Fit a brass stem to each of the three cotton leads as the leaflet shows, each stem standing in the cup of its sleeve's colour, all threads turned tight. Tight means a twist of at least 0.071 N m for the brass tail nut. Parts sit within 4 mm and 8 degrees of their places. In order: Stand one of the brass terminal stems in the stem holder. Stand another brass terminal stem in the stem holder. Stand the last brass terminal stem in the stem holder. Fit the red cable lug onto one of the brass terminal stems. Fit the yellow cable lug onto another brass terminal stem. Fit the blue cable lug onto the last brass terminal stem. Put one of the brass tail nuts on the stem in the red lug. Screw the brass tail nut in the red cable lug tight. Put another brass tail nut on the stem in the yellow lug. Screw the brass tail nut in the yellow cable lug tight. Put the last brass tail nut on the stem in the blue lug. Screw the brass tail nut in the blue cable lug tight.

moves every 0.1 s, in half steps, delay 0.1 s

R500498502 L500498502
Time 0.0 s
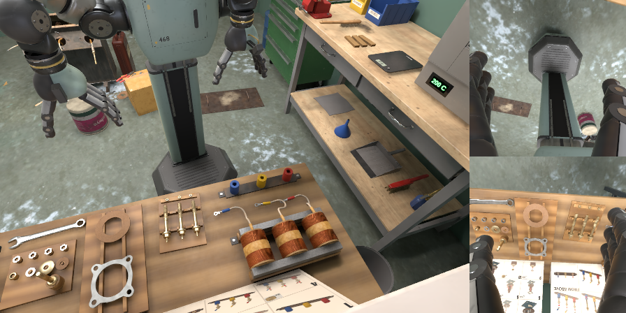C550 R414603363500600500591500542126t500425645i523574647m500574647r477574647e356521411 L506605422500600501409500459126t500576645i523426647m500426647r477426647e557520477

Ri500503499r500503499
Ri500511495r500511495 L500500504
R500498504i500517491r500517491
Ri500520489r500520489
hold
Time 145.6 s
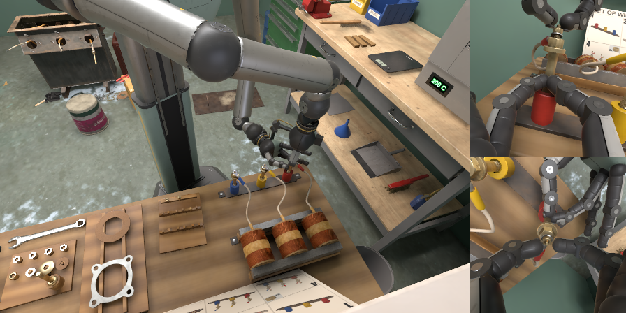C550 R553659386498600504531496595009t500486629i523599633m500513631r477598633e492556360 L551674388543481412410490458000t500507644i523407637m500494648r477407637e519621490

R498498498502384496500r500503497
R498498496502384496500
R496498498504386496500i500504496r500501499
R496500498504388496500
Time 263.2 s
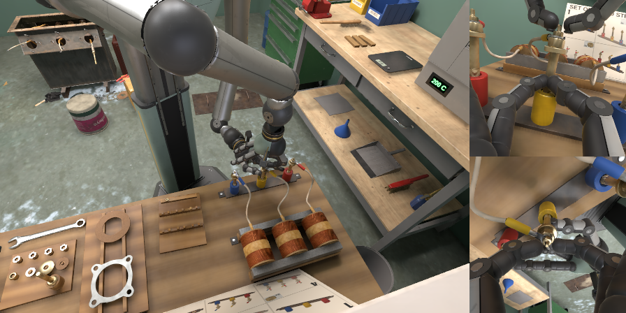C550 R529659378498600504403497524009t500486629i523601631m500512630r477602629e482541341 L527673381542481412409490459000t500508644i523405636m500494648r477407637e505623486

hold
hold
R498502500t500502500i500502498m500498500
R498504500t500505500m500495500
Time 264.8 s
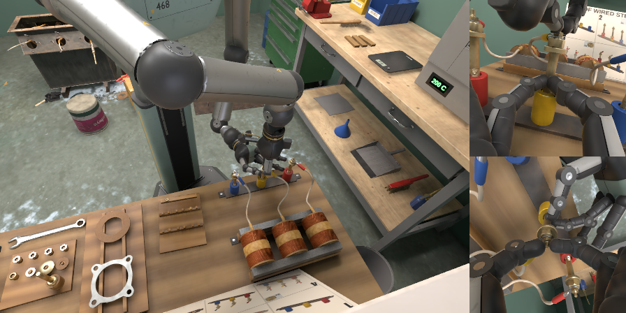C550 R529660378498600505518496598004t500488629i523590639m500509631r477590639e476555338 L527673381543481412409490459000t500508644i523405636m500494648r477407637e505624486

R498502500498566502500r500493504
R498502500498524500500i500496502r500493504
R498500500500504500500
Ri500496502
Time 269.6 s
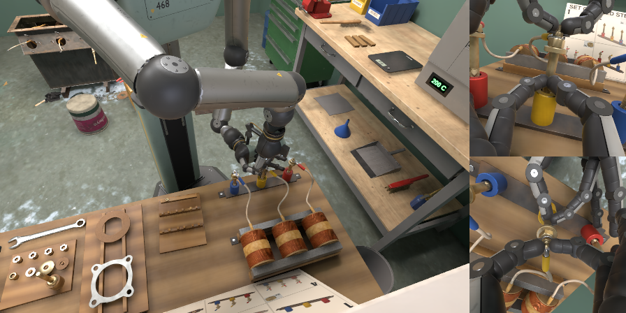C550 R529660378498600504565499576004t500487630i523581644m500509631r477585643e475560338 L527673381542481411409490459000t500507644i523405635m500494648r477405635e505624486

R498498498502472498500t500498500m500501500
R498498498502442498500t500498500i500501499m500502500r500499500
R498498498502412498500i500509494m500503500r500509494e510472501
R500498498504394498500i500510494r500510494
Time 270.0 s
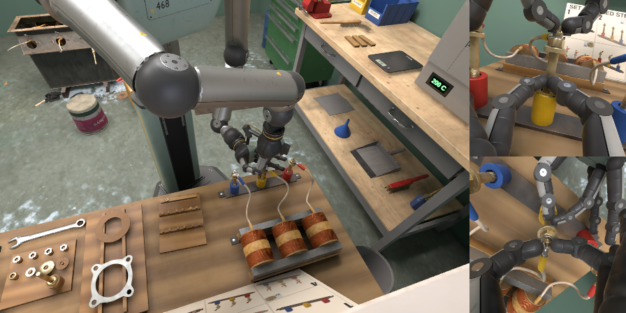C550 R529660378498600504547498588007t500486629i523583643m500511631r477583644e475559338 L527673381542481411409490459000t500507643i523405635m500494648r477405635e505624486

R500498498504386496500i500513492r500513492e514460503
R498500496504384496500i500510492r500511492
R496500496504384498500i500506495
R498500496504384496500i500507494
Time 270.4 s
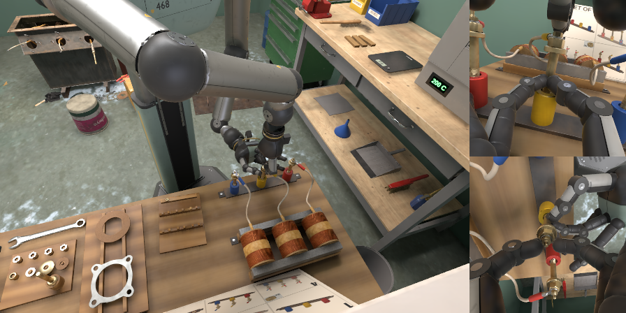C550 R529659379498600504465495594010t500485629i523596635m500513631r477596635e478550339 L527673381542481411409490459000t500507643i523405635m500494648r477405635e505624486

R500500496504384496500i500506495r500504496e517460513
R498502496504394498500i500506494r500503497
R498502496502434498500t500501500i500503497r500503497
R498500496500476498500r500503498
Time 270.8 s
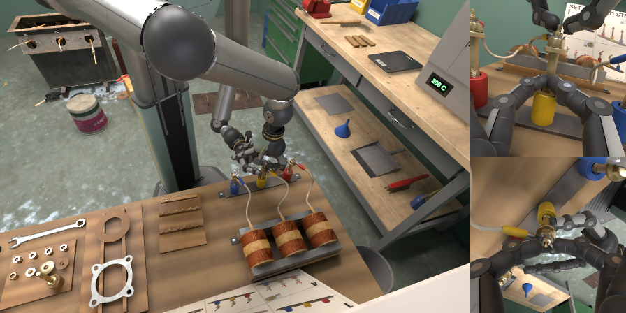C550 R529660378497600504406496535010t500485629i523601631m500513631r477599632e482543341 L527673381542481411409490459000t500507643i523405635m500494648r477405635e505624486

hold
Rr500504496
Rt500502500m500498500r500502498
R500502498502500500500t500505500m500494500
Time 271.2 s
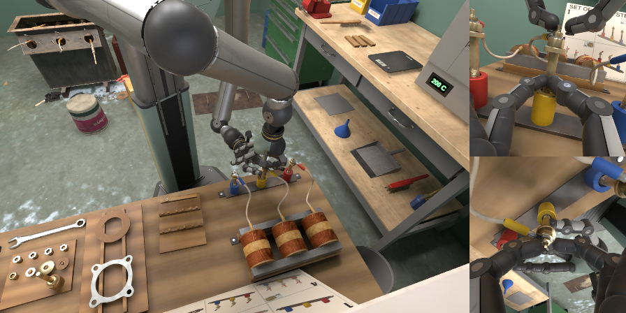C550 R529660378498600504403497525009t500486629i523600632m500513631r477601630e482542341 L527673381542481411409490459000t500507643i523405635m500494648r477405635e505624486

R502504498t500500499
Rt500499500m500494500
Rt500502498m500495497
Rt500509495i500500499m500487492r500495504
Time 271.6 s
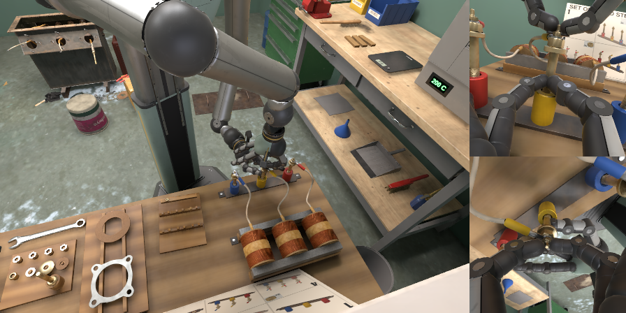C550 R529660378498600505403497525005t500487629i523600632m500509631r477603629e482542341 L527673381542481411409490459000t500507643i523405635m500494648r477405635e505624486

R500502496500504500500t500515491i500497502m500480485r500494505
R500502496500520500500t500516489i500494504m500477482r500494505
R500502498500538502500t500516489i500495504r500494505
R500502498500552502500i500497502r500494505
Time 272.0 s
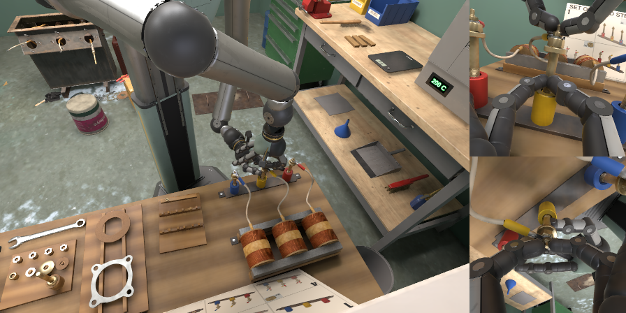C550 R529660378498600504405497531004t500488629i523594637m500509631r477598633e482543341 L527673381542481411409490459000t500507643i523405635m500494648r477405635e505624486

R500502498498564502500i500499501m500476481r500493505
R498502498498568502500i500499501r500493504
R500502498500566502500i500498502r500493504
R500502498500568502500i500498501r500493504e492518495
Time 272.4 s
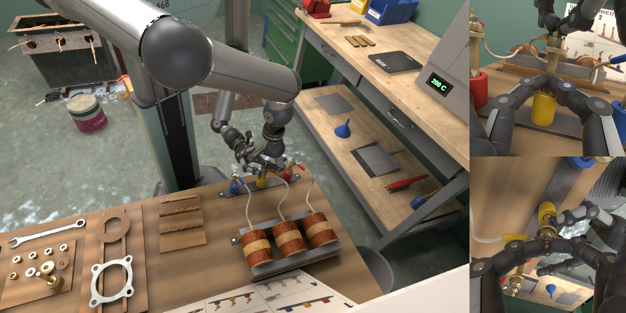C550 R529660378498600504427495568004t500488629i523591639m500509631r477590639e480547340 L527673381542481411409490459000t500507643i523405635m500494648r477405635e505624486

R498502498498566502500r500493504
R498502498498568502500i500499500r500493504
R500502498500562502500i500497502
R498502498500538502500i500496502r500496502
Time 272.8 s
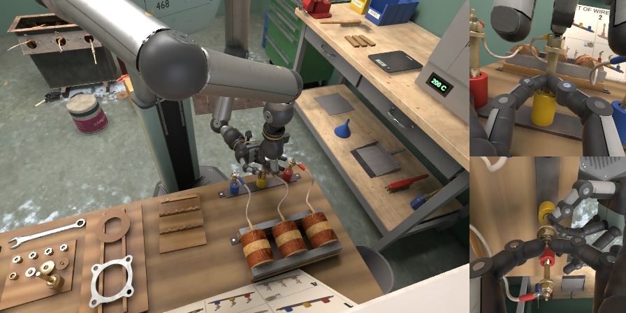C550 R529660379498600504470495595004t500488629i523588640m500509631r477582643e478552339 L527673381542481411409490459000t500507643i523405635m500494648r477405635e505624486

Ri500495503
R498502498500502500500i500498501
Ri500497501
Rt500512492i500499500m500481487r500499500
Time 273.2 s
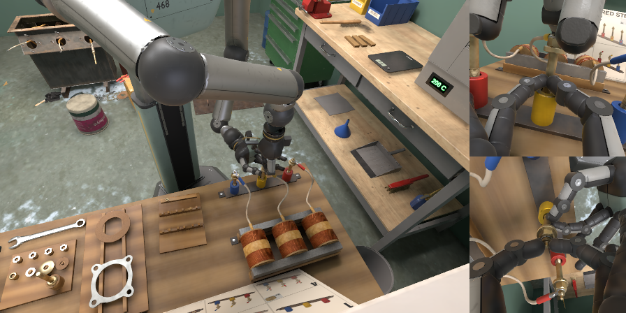C550 R529660379498600504486495599004t500488629i523582643m500509631r477579645e478553338 L527673381542481411409490459000t500507643i523405635m500494648r477405635e505624486

Rt500504497m500493496r500499500 L503498486
Rt500499500i500502499m500500501r500501500 L500498494
Rm500501500r500501500 L494496502
R498500498t500498500m500501500 L489496513
Rm500501500 L484498523
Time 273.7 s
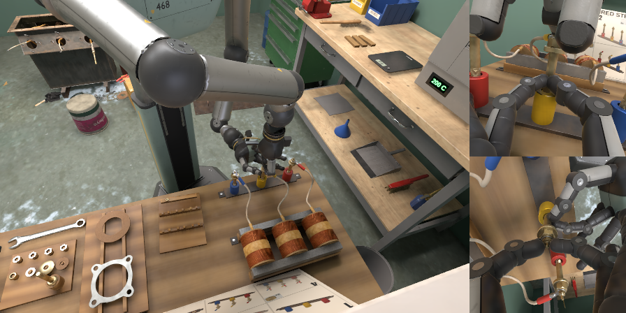C550 R529660378497600505486495599005t500487629i523583643m500510631r477579645e477553338 L527673382543481412410490459000t500508644i523405635m500495648r477405635e505624487

R498498498t500496500m500503500 L483498532t500495498
Rt500494500i500506496m500507500r500508496 L488498523m500509495
Rt500496500i500512492m500507499r500513492 Lt500494498i500500501m500510494
Ri500513491m500505500r500517489 Lt500493497i500501501m500512493r500501501
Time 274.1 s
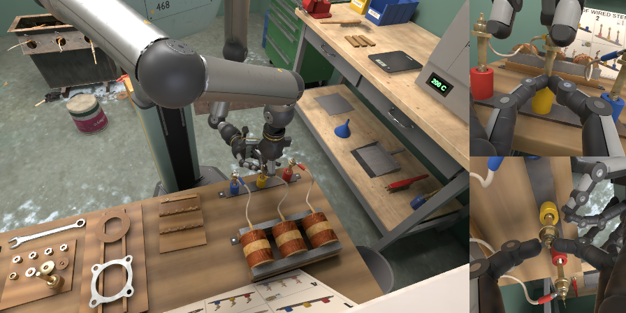C550 R529660378498600505486495599014t500483629i523586641m500515631r477582644e477553338 L524673387542481411409490459000t500508644i523405635m500495648r477405635e504623491

Ri500511492m500501500r500515489 Lt500492496i500502502m500514492r500502501
Ri500508494m500499500r500512491 Lt500491496i500502501m500516492r500503502
Ri500506495 Lt500493498i500505503m500512494r500505504
R496498504i500505497 Lt500499499i500506504m500505497r500507504
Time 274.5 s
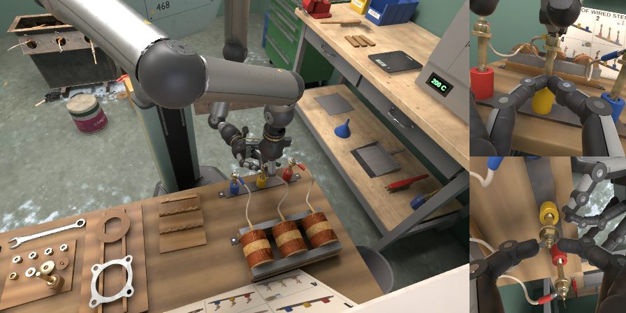C550 R529660378498600505486495599018t500482629i523599632m500517631r477599632e477553338 L525673387543481412410490459000t500507644i523406636m500495647r477407637e504623491

R497498506r500502498 Li500506504r500504503
Lt500499499i500503502m500505497r500499499
R498498502 Lt500499499i500500499r500498499
Lm500505498r500499499
Li500498499
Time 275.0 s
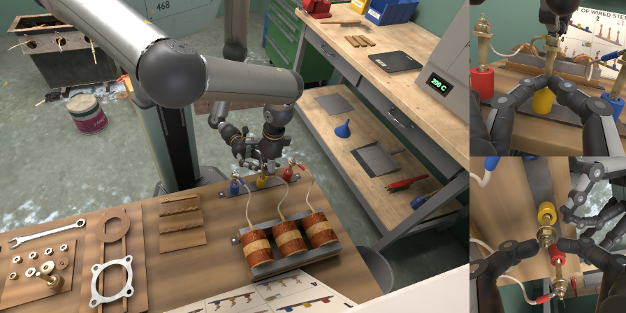C550 R529660379498600505486495599018t500482629i523602629m500517631r477602629e478553338 L524673387543481412410490459000t500508644i523412640m500495647r477410639e504623491

R498492500 L496498502i500498499r500499499
R498472500 L495498508r500499499
R488454499500504500500 L491498515
R463450493500512500500 L488500519m500504498
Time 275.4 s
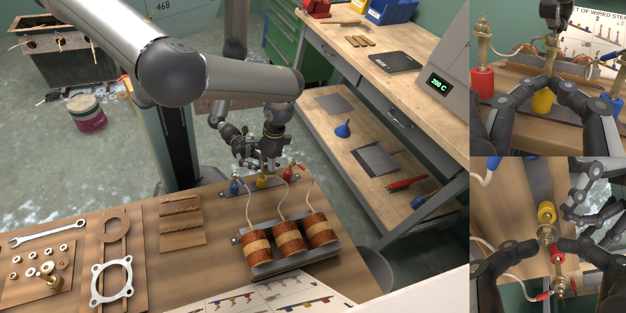C550 R529657379498600505486495599018t500482629i523602629m500517631r477602629e477552338 L524673387543481412410490459000t500509644i523410638m500495647r477410638e503623492

R435458487500522500500 L481500518e496500502
R402480480498532500500 L473498508
R382500476498540500500e417504441 L464498497
R375508474498542500500e411506445 L459500491t500499499
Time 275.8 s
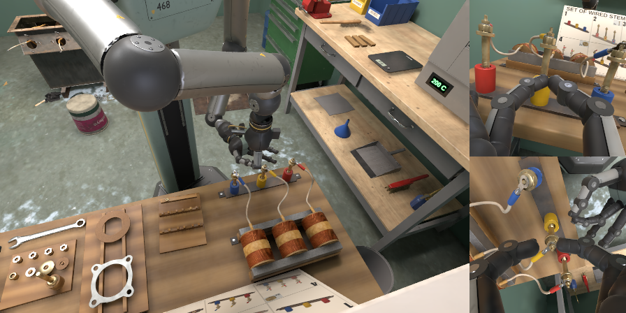C550 R516649376499600504502496600018t500482629i523602629m500517631r477602629e467548328 L521673390543481412409490459000t500509644i523410638m500495647r477410638e502623493

R373506474498542500500 L459500489
R376508476498542500500 L461498489
R374508476498544502500 L461498491
R376508476498542502500 L465500493
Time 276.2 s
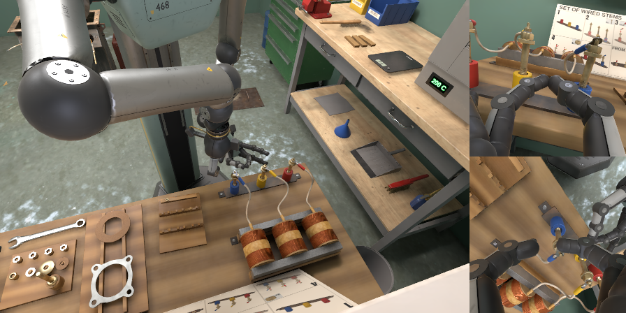C550 R489651369500600503534497594018t500482629i523602629m500517631r477602629e446551317 L512673388543481412410490459000t500509644i523410638m500495647r477410638e496623490

R378508476498542500500e380502478 L467500493
R380512478498544500500e374500486 L469498492
R392520481498540500500 L471498492
R416540485498528500500 L475500494
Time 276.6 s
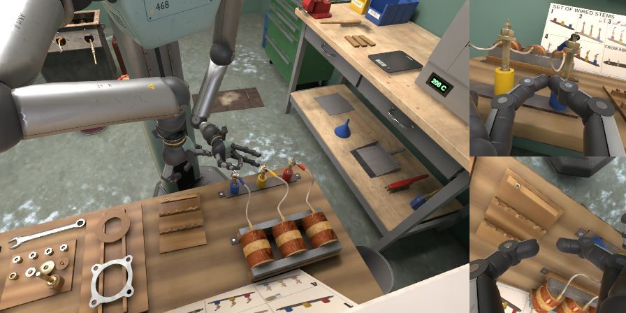C550 R462653363501600501563499578018t500482629i523602629m500517631r477602629e419552311 L505673386543481412410490459000t500509643i523410638m500495647r477409638e491623487

R443558491498518502500 L480500496
R472562496 L484498497
R492556501500502500500 L488498497
R498546502 L488500499
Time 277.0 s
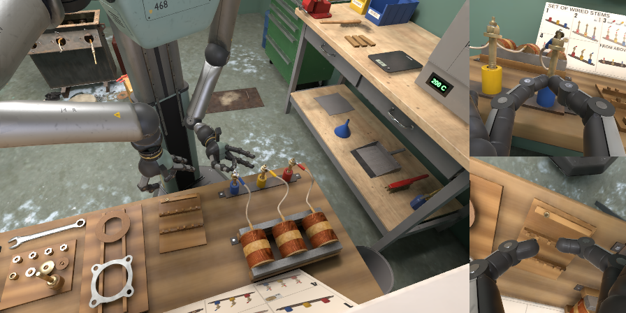C550 R449664361500600500574500567018t500482629i523602629m500517631r477602629e403557313 L500673384543481412410490459000t500509643i523410638m500495647r477410638e487622485

R500530502 L490500501
R500514502
R500502502 L498498502
hold
